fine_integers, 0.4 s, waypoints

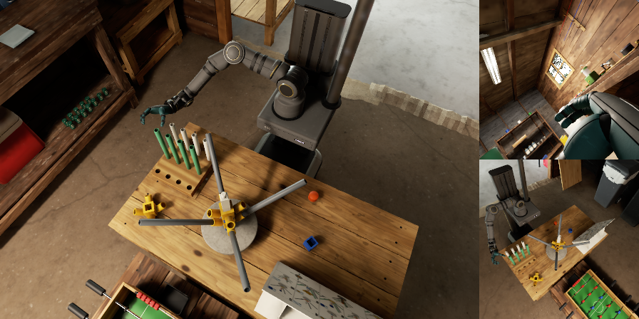R 458 -436 926, 89 45 12, 41 -88 23, 62, tips 11 -2 104, 18 73 105, 4 73 105. Base. Camera 927 273 1918, -42 -27 -87, -49 87 -3
45790,-43625,92634,-18556,-6726,-22142,6224,1070,-182,10433,1794,7291,10528,372,7315,10524,0,0,0

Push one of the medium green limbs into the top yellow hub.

46248,-40506,84546,-16941,-6973,-18147,6217,1028,-266,10393,1793,7292,10525,374,7315,10520,-1,21,-1
